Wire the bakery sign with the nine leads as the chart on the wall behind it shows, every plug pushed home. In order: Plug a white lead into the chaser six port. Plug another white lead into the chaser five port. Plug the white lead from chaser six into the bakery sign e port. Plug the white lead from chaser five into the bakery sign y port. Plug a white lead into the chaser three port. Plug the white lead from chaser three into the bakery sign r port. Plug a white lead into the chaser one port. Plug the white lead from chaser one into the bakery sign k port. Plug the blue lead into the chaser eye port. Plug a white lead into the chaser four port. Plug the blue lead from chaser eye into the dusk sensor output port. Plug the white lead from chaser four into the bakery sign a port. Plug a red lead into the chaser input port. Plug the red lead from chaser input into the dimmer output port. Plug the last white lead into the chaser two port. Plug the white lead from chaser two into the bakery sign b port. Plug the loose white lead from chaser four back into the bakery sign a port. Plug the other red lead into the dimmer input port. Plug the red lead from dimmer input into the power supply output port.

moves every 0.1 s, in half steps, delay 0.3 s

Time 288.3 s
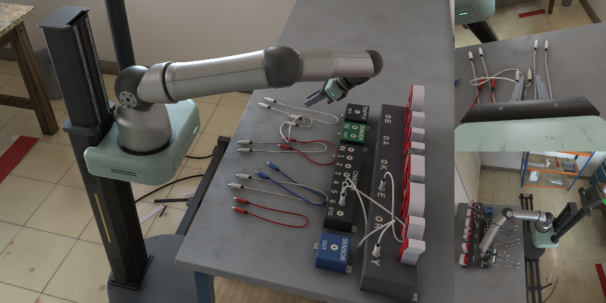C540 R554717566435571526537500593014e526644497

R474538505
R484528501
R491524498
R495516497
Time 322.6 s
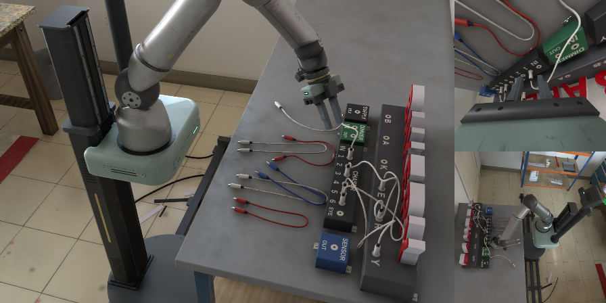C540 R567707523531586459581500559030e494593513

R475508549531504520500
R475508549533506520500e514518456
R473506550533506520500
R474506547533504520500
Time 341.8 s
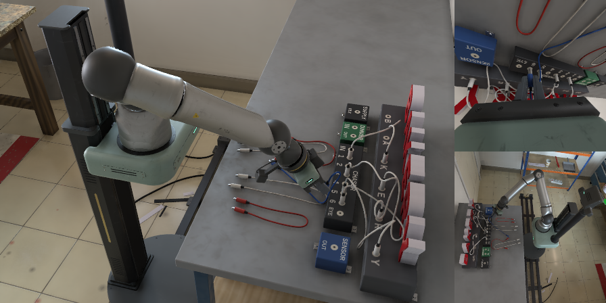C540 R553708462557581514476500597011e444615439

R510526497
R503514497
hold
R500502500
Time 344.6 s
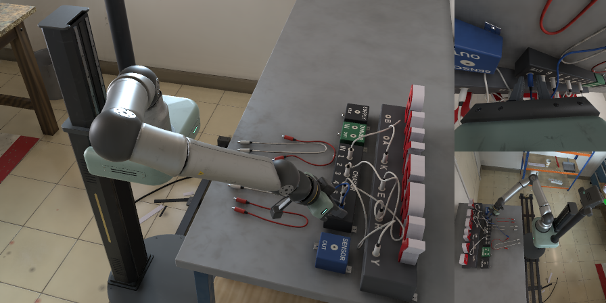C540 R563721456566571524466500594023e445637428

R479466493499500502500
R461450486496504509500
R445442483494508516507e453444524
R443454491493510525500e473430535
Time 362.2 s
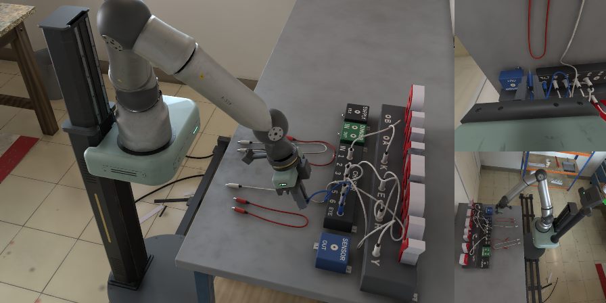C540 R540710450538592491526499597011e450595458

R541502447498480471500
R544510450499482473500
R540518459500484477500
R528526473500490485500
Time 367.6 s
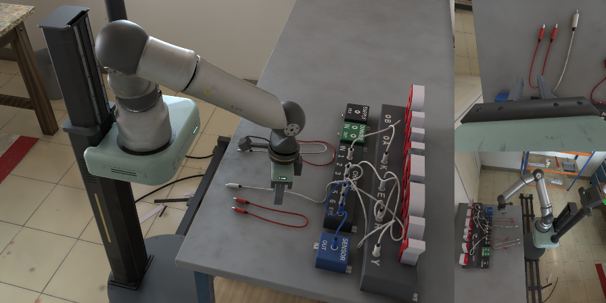C540 R523710458491600501507500600030e452604450

R468518555504504536500e562530497
R467524559504504536500e563538494
R466532562504504536500e568546497
R466538564504504536500e568552499
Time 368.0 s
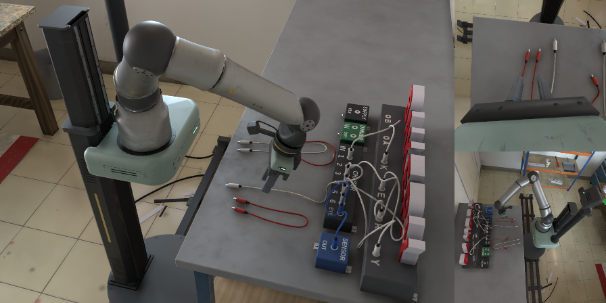C540 R516711469463593504510500599030e464606451

R470536556505504532500e560550499
R478528540502502522500e545540497
R486516525502502514500e527526499
R491508513502502508500
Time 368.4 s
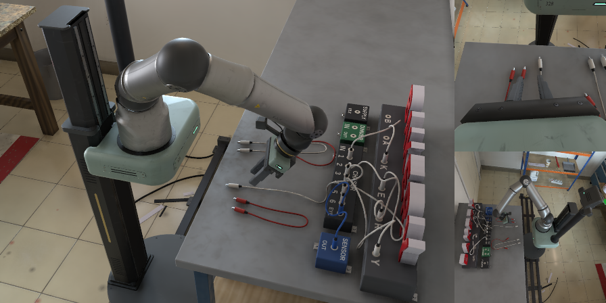C540 R509718483439579508513500599030e479615451

R497504505
hold
hold
R487510504500500500491
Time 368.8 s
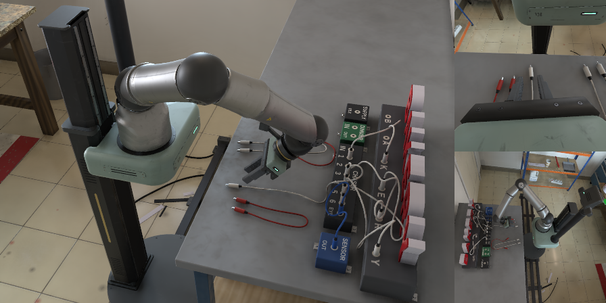C540 R505722489430571510515500599030e485622451

R473522506
R466530506
R466532506
R476530505500498500500
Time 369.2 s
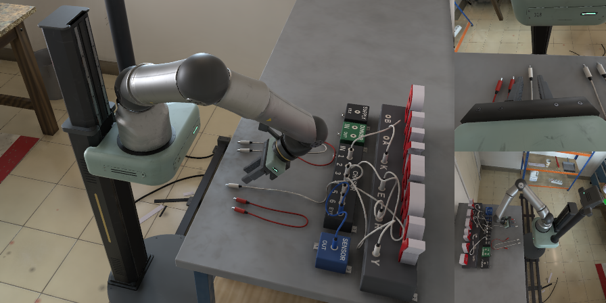C540 R504723489430571510515500599028e485622450

R487524504e504518491
R496516501
R498510499
hold
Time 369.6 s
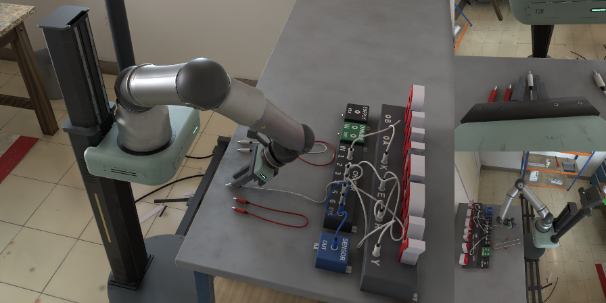C540 R497730491430571510514500599021e486624449

hold
R500500500500500500479
hold
hold
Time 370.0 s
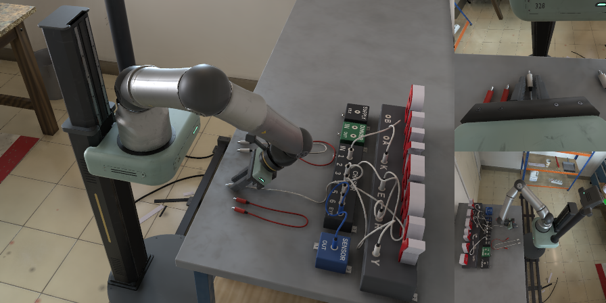C540 R496732491430571510514500599021e486626448

hold
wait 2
R504480499499502496500
R510458499499504490500
R523438502497506482500
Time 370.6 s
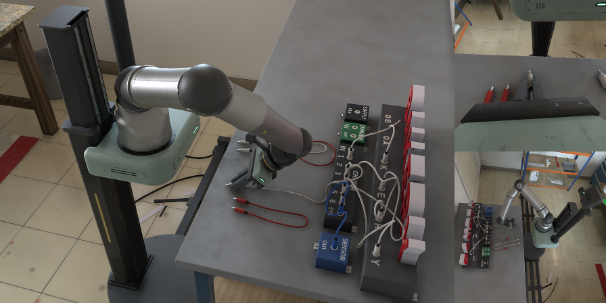C540 R496732491430571510514500599010e486627448

R537426504495508476500e448428521
R552424508496510472500e449432525
R563432511495510468500e457438531
R572438513493512467500e464446533
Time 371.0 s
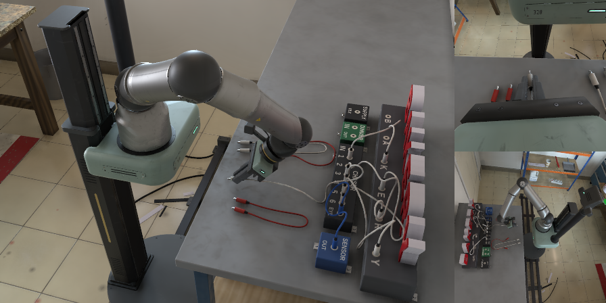C540 R499724491436576511517500599010e481618450

R572438512491512467500e466450535
R572436511491510467500
R572438511491510467500
R572440513491512467500
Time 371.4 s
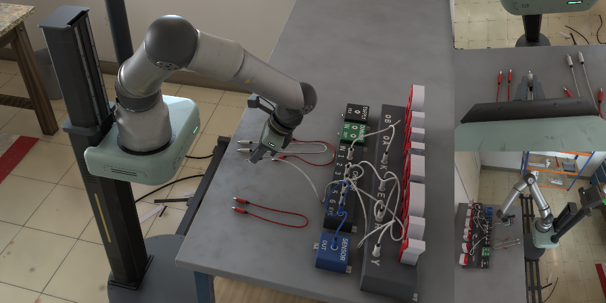C540 R513709493456589511524500597010e471604457

R573442514491512467500
R575446516489510468500e486470539
R574450518489510468500e493474540
R576454520487512468500e499474546
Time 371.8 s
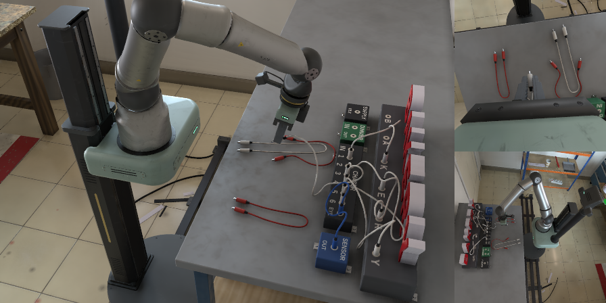C540 R529695496481598507532500595010e465594466

R576458524486512467500e506476548
R578460525486510467500
R576458526485510469500
R576458524483510470500
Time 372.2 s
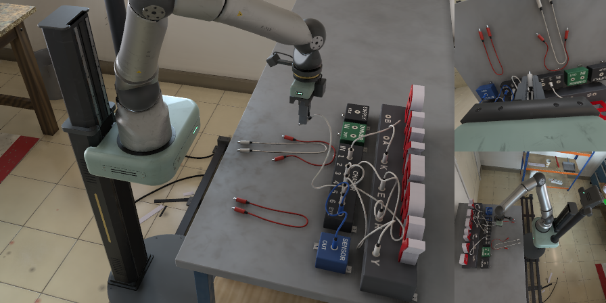C540 R545683500505600498540500591010e464587476

R578460525483510470500
R579462527483512470500e531500541
R582466531483512470500e540506536
R586476538483510470500e556514534
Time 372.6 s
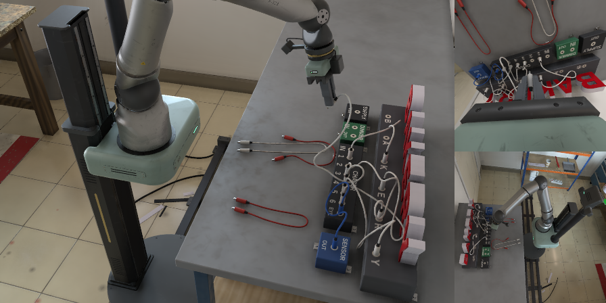C540 R562674505528595486547500588010e467584487

R588488545482508474500
R586508552483508478500
R578526555487506483500
R565552546490504486500
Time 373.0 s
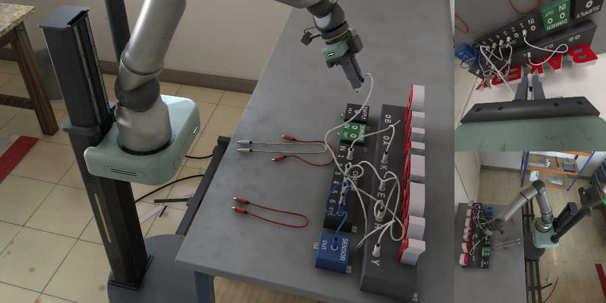C540 R580667512546584471555499584010e476585495

R549576534493504490500e573554523
R529592521e562552511
R512602507e550546506
R504604501e545542504
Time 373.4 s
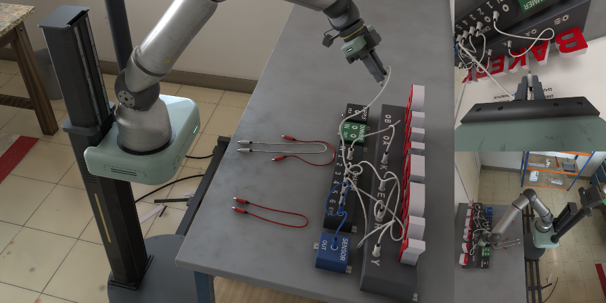C540 R597672523555574461559499581010e494594503

R502604499e543544504
R501600498e540546503
R507586494e536546502
R515554487e527536499
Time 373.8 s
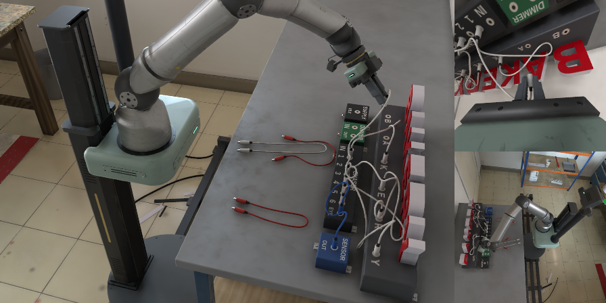C540 R602693526556572459559499581010e506604505

R524524481e515522494
R518506484e509512493
R510502491
R503500497499500498500
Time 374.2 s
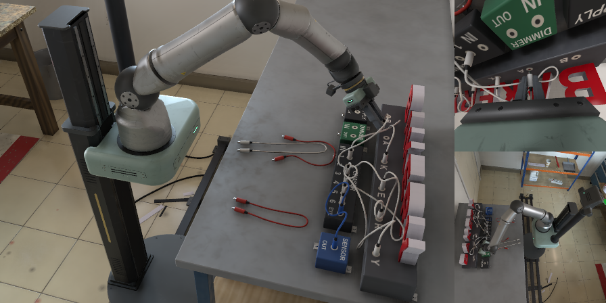C540 R603711525556572459559499581010e513614505

hold
hold
hold
R500504500498500499500
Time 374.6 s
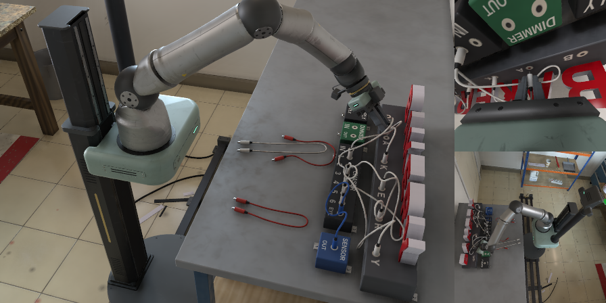C540 R606712522557572459559499580010e514615504

R501508502
R499512502498500499500
R500514500
R500518500
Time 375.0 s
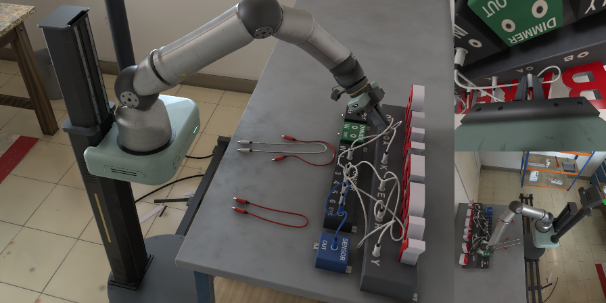C540 R606712522557571459559499580010e515616505

R500520500
R500520500
R500522500
hold
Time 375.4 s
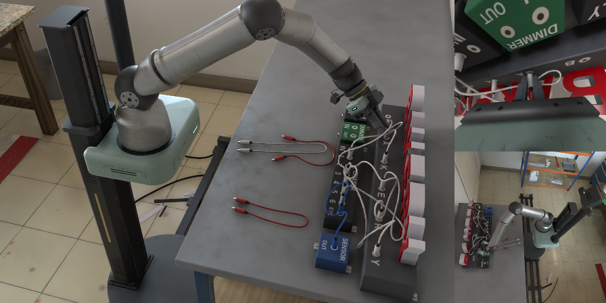C540 R606715523558570458559500580010e516617506

hold
R500506500
R500500500
R500498500
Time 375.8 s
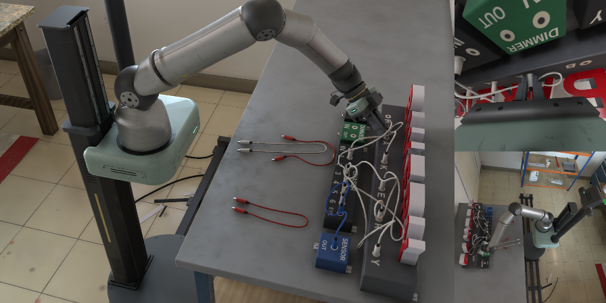C540 R606716523558569457559500580010e516618506

hold
hold
R498498501500500500514
R498498501500500500513
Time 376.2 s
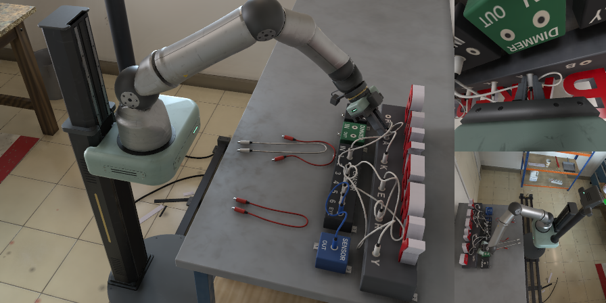C540 R606716523557570458559500580010e516618506

hold
hold
hold
hold
R497490503
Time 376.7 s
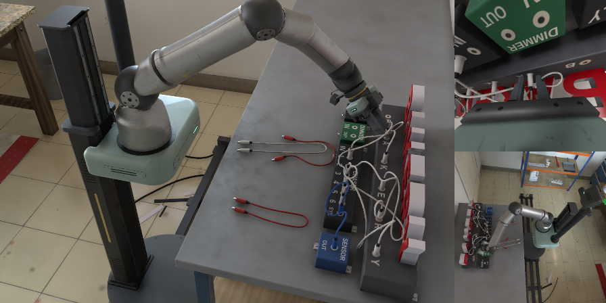C540 R606716523557570458559500580023e516617506

R490472509
R476450519503496503500
R462434528507492510500e459450487
R454432530511490518500e452448476
R451444526515486523500e454454470
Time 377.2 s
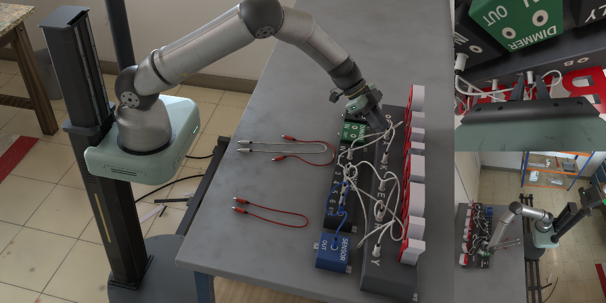C540 R605713524557570458559500581023e515615506

R454464520516482527507e460466464
R457488508516480527500e475486455
R461504501515480529500
R462508497513482530500
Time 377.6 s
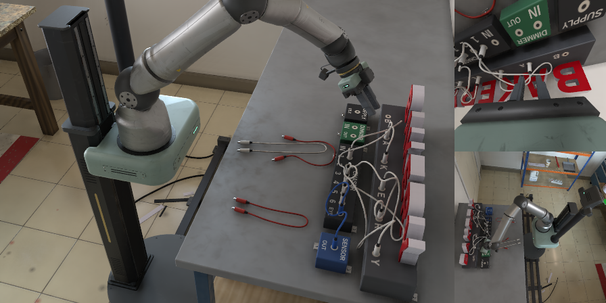C540 R596700530552579468553500585023e505604502

R460506497513482530500
R459506495513480532500
R459506495511480532500
R461506495509482531500e507528459
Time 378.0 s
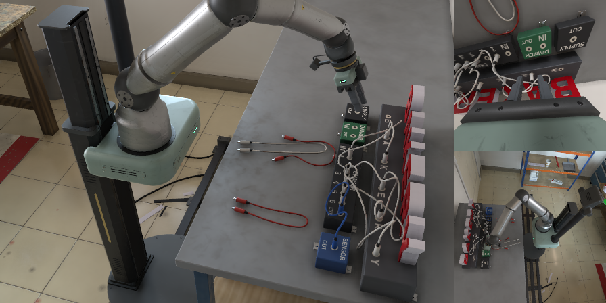C540 R586698530537591484540500592030e500603492

R459504495509482531500
R459506493507482531500
R459504495505482532500
R459502495505482532500
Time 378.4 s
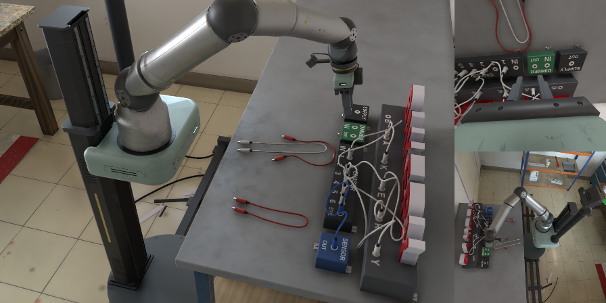C540 R577699530516599496526500597030e500607483

R458502491503482532500
R458504491503480532500
R459504493501480533500e521532494
R458508491499482532500
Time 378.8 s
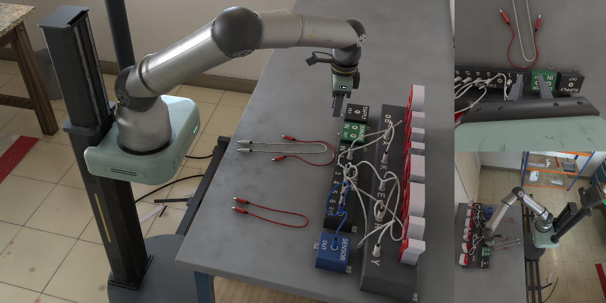C540 R568700528493600501512500599030e503612478

R457516489499482532500
R455524488499482532500
R453536489497480532500
R451548487494480531500
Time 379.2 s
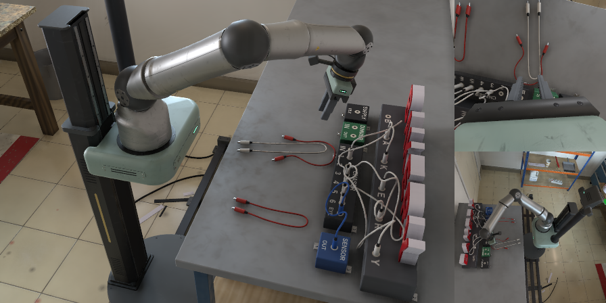C540 R560701527472596500499500600030e507619477

R451558487494482531500e531552506
R452562485492482531500e531558506
R459556487493484525500
R471542492495488518500
